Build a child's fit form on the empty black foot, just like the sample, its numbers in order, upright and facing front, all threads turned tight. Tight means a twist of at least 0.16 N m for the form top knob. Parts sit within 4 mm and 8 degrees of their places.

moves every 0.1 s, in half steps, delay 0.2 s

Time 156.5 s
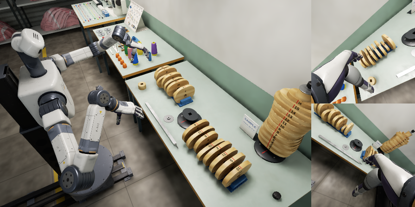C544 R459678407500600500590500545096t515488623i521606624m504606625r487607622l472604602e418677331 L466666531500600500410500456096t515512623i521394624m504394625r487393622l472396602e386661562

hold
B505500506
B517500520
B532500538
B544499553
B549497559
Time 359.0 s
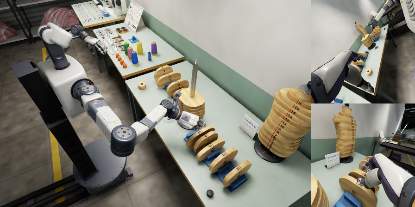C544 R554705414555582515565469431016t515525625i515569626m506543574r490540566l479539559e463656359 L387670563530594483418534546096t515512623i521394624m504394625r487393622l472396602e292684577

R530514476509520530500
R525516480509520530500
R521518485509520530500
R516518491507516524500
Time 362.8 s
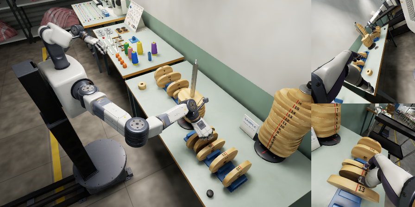C544 R562719407524596514552500414007t515531624i515562625m507543566r490540558l479540553e474657369 L388670563530594483418534546096t515512623i521394624m504394625r487393622l472396602e292684577

R498438501499498498500m500501498r499501499l500501499
R498428501497498495500
R498416504491498491500
R497400510487496485500m500501500r500502499
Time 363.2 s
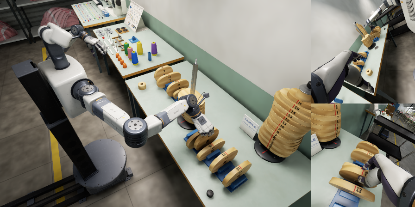C544 R562707407525596514552499415007t515531624i515562625m507544563r490541557l478541551e473656368 L388670563530594483418534546096t515512623i521394624m504394625r487393622l472396602e292684577

R497386517480492480500
R497376524477488477500
R496374532475484476500
R493376539473478475500
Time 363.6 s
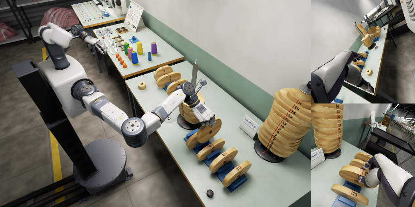C544 R562685409536593504555483418008t515531624i515562625m507545563r490543556l478541551e473655368 L388670563530594483418534546096t515512623i521394624m504394625r487393622l472396602e292684577

R491384546473474475500e508486511
R488392548474472477500e504486509
R484400550477468477500e503488508
R481410553478466476500e500492503
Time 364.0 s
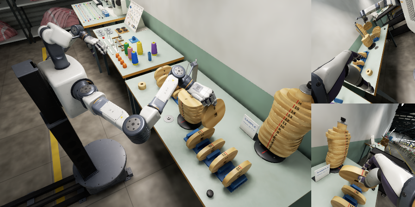C544 R561658418552585494562457434008t515531624i515562625m507545563r490543556l478541551e475652370 L388670563530594483418534546096t515512623i521394624m504394625r487393622l472396602e292684577

R479420554481466477500
R476428552485466476500
R473434551487464475500
R470442548489464474500
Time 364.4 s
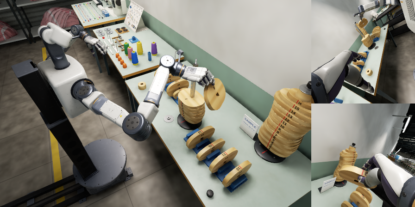C544 R557639429567574496566438459008t515531624i515562625m507545563r490543556l478541551e475651370 L388670563530594483418534546096t515512623i521394624m504394625r487393622l472396602e292684577

R468446545492464471500t504521493
R467454543496464471500
R466460542498464470500
R465466537500466468500
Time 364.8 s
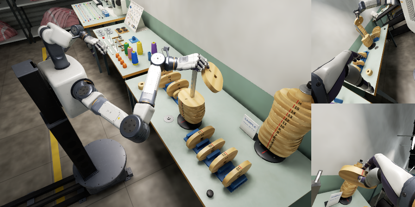C544 R551626440580559511560422481008t516531624i515562625m507545563r490543556l478541551e472652367 L388670563530594483418534546096t515512623i521394624m504394625r487393622l472396602e292684577

R466472534502466469500t501521493
R466476532502468469500
R465482530503468466500
R465488527506468467500
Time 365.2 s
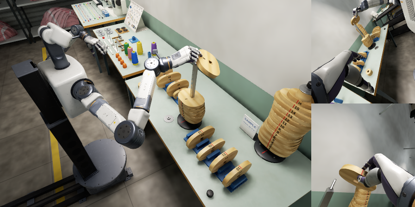C544 R544618449586540532544410495008t517531624i515562625m507545563r490543556l478541551e466655361 L388670563530594483418534546096t515512623i521394624m504394625r487393622l472396602e292684577

R467496523506468467500
R471506521504470465500t500521493
R476518517506472467500
R479528512504474470500
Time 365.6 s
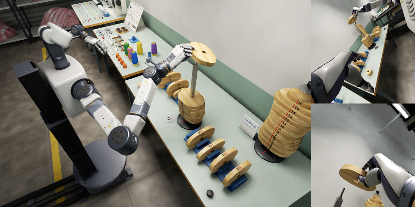C544 R537616456583518553521402499008t517531624i515562625m507545563r490543556l478541551e460657357 L388670563530594483418534546096t515512623i521394624m504394625r487393622l472396602e292684577

R486532508501480477500e488516494
R491526504501488484500e495512496
R497516502500494490500e498510501
Re501506502
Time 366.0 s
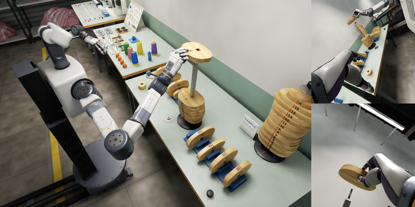C544 R532621458575502566502400500008t517531624i515562625m507545563r490543556l478541551e458660355 L388670563530594483418534546096t515512623i521394624m504394625r487393622l472396602e292684577

hold
hold
Rt499521493i504478492
hold
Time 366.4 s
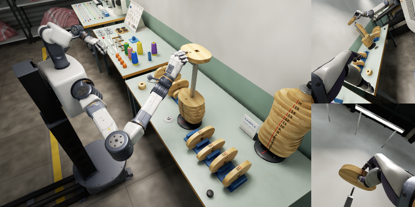C544 R532623459574500567500400500008t517531624i515562625m507545563r490543556l478541551e458661355 L388670563530594483418534546096t515512623i521394624m504394625r487393622l472396602e292684577

hold
hold
hold
hold
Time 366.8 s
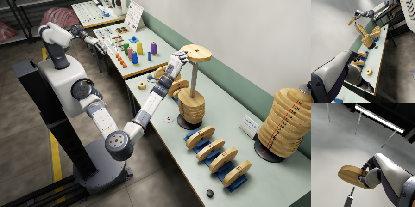C544 R532623459574500567500400500008t515531624i516562626m507545563r490543556l478541551e458661355 L388670563530594483418534546096t515512623i521394624m504394625r487393622l472396602e292684577

R497510500502500499500
R497522500502502496500
R500530500502502496500
R500532500502500496500
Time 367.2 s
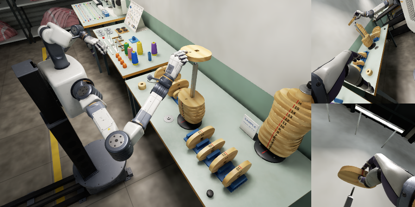C544 R532624459574499567499400500008t514531624i516562626m507545563r490543556l478541551e458661355 L388670563530594483418534546096t515512623i521394624m504394625r487393622l472396602e292684577

R500534500t503521493
R500534500
R500536500
R498534501
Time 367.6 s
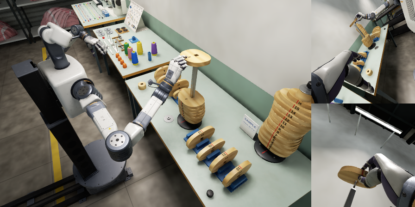C544 R532632459575497566497400499008t515531624i516562626m507545563r490543556l478541551e458660355 L388670563530594483418534546096t515512623i521394624m504394625r487393622l472396602e292684577

R498530501
R500522500
R500514500
hold
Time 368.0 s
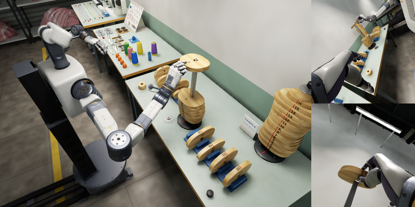C544 R532639459575497566497400499008t515531624i516562626m507545563r490543556l478541551e458660355 L388670563530594483418534546096t515512623i521394624m504394625r487393622l472396602e292684577

hold
hold
hold
R500510500
R500526500
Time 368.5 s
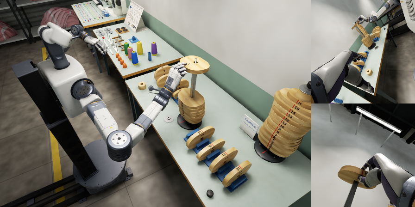C544 R532640459575497566497400499008t515531624i516562626m507545563r490543556l478541551e458660355 L388670563530594483418534546096t515512623i521394624m504394625r487393622l472396602e292684577

R500548500
R500568500500502500500
R500586500
R500598500
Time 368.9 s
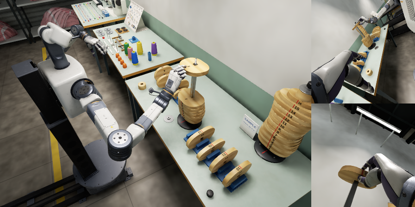C544 R532647459575497566497400499008t515531624i516562626m507545563r490543556l478541551e460659356 L388670563530594483418534546096t515512623i521394624m504394625r487393622l472396602e292684577

R500604500
R500604500
R500598500
R500586500
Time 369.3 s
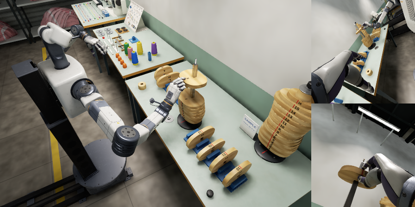C544 R532669458575497566497400498008t515531624i516562626m507545563r490543556l478541551e467658362 L388670563530594483418534546096t515512623i521394624m504394625r487393622l472396602e292684577

R500570500e530514535
R498556501e521518527
R499538498e513516518
R500524500502500499500
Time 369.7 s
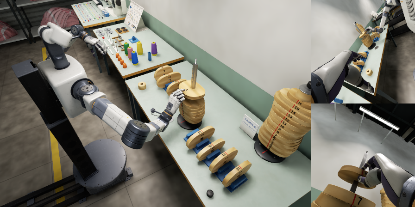C544 R532686458575497566497400498008t516531624i516562626m507545563r490543556l478541551e475661370 L388670563530594483418534546096t515512623i521394624m504394625r487393622l472396602e292684577

R500512500t503521493
hold
hold
R500502500t502515496i502482494
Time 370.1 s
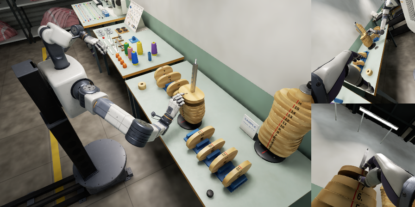C544 R532691458575496566497400498007t515532624i516563626m507545563r490543556l478541551e476662372 L387670563530594483418534546096t515512623i521394624m504394625r487393622l472396602e292684577

Rt501505499i501494499
Rt500499500i500501500
Rt500496500i500502500
Rt500494500i500504499
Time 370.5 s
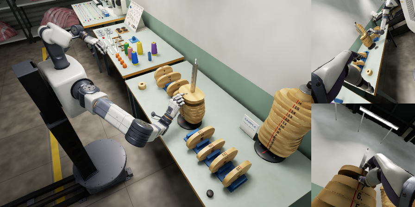C544 R532691458575496566497400498008t516532624i516564627m507545563r490543556l478541551e476662372 L387670563530594483418534546096t515512623i521394624m504394625r487393622l472396602e292684577

Rt500493500i500505499m500499505r500498503l500500503
Rt499492500i499503499m500499506r500497504l500499503
Rt499491501m500500506r500499505l501498506
Rt499490501i500499500m500500506r500499503
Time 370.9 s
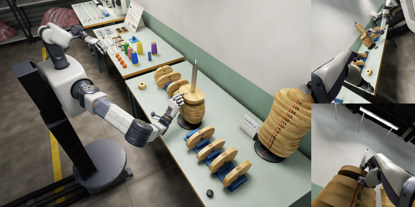C544 R531690458575496566497400498012t516530624i516569626m507544566r490542558l478541553e476662372 L387670563530594483418534546096t515512623i521394624m504394625r487393622l472396602e292684577

Rt499490501i500499500m500500502r500500502l500500503
R501504502t499490501m500500502r500500502l500500502
R493506497t499489501m500500502r500500502l500500502
R484506492t499489501r500500502
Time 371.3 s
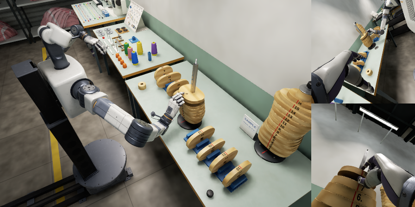C544 R531690458575496566497400498013t515528624i515569625m507544571r490541562l478540558e476662372 L387670563530594483418534546096t515512623i521394624m504394625r487393622l472396602e292684577

R475504486t499489501r500500502
R471504486498500501500m499500501r500500502
R470502489496500501500
R469500498493498500500t500500501
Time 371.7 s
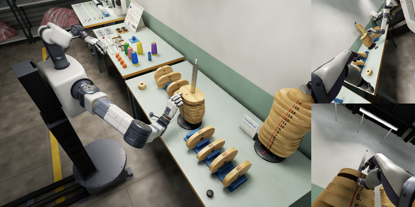C544 R527691456575496566497400498021t514520624i515569625m507544573r490541565l478539559e474661369 L387670563530594483418534546096t515512623i521394624m504394625r487393622l472396602e292684577

R468498520486498500500t501507500
R465500544478502501500t501508499
R467500570472504503500t501506499
R466500590469504505500
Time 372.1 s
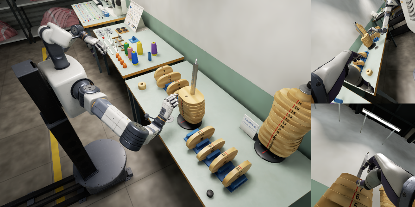C544 R520691458575502566498400506021t515521625i515569625m506544574r490540566l478539559e471660366 L387670563530594483418534546096t515512623i521394624m504394625r487393622l472396602e292684577

R468498599467506506500
R470498603466506507500
R475498599464504508500e542498551
R476498598464502508500
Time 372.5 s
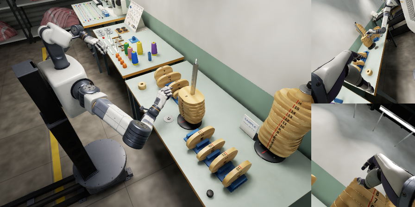C544 R514692478578520560502404529017t515525624i515569625m506544574r490540566l478539559e477662373 L387670563530594483418534546096t515512623i521394624m504394625r487393622l472396602e292684577

R479498594463500507500
R482500592464498508500
R486496586464496508500
R489496584464496508500e536472578
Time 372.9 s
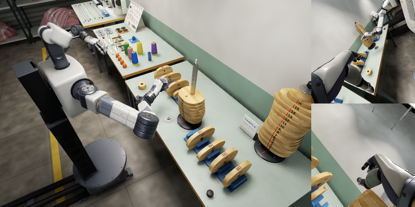C544 R509692498576540551508416554017t515525624i515569625m506544574r490540566l478539559e486660387 L388670563529594483418534546096t515512623i521394624m504394625r487393622l472396602e292684577

R491498580464494508500e532462580
R491500580464492511500e524456581
R491500577465490510500e518454580
R493500576465488510500e512448580
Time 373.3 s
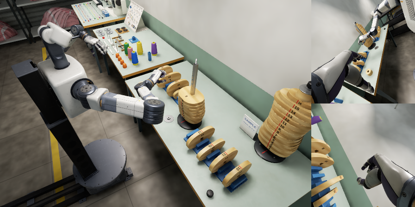C544 R506692516572557541510434574017t515525624i515569625m506544574r490540566l478539559e493653404 L388670563530594483418534546096t515512623i521394624m504394625r487393622l472396602e292684577

R496500577467488512500e506442581
R497502576468486510500e501442580
R496506574468484510500e494444581
R497504576469482512500e486438584
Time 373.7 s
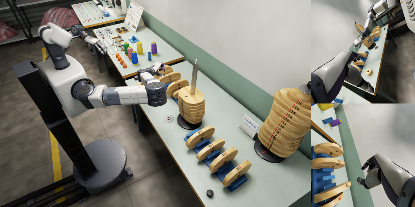C544 R505693533564571531507455589017t515525624i515569625m506544574r490540566l478539559e495642422 L388670563529594483418534546096t515512623i521394624m504394625r487393622l472396602e292684577

R500508576472478513500e477436588
R501508578474478511500e469440591
R502510572478478511500e469458584
R502510565483478510500e471474577
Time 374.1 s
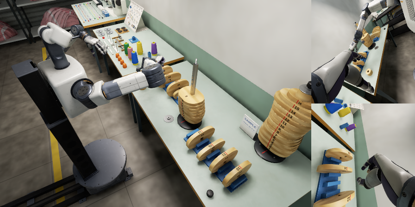C544 R504695549554581522496477597017t515525624i515569625m506544574r490540566l478539559e490628441 L387670563529594483418534546096t515512623i521394624m504394625r487393622l472396602e292684577

R503512559484480509500e476494569
R504512561486480508500e489528560
R504518561489478508500e506572550
R505526565489474508500e508606553
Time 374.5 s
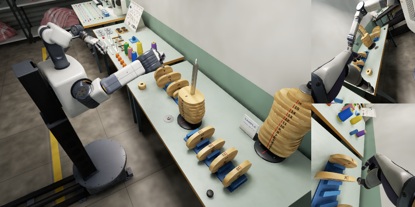C544 R505697563545587518482489598017t515525624i515569625m506544574r490540566l478539559e485627456 L387670563530594483418534546096t515512623i521394624m504394625r487393622l472396602e292684577

R508536570487470509500
R508544566489472508500
R506546553492478506500
R504540534492484503500
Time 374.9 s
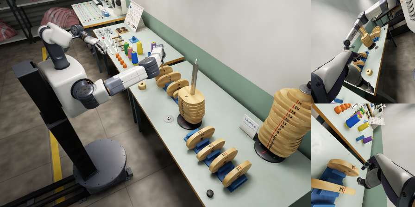C544 R506704578535592517463496593017t515525624i515569625m506544574r490540566l478539559e483649471 L388670563529594483418534546096t515512623i521394624m504394625r487393622l472396602e292684577

R503528515496490501500
R503516505497496500500
R503506500
hold
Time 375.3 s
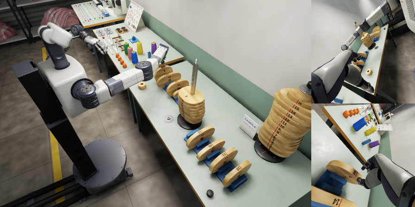C544 R506711584530594516454500589017t515525624i515569625m506544574r490540566l478539559e476658481 L387670563530594483418534546096t515512623i521394624m504394625r487393622l472396602e292684577

hold
hold
hold
hold
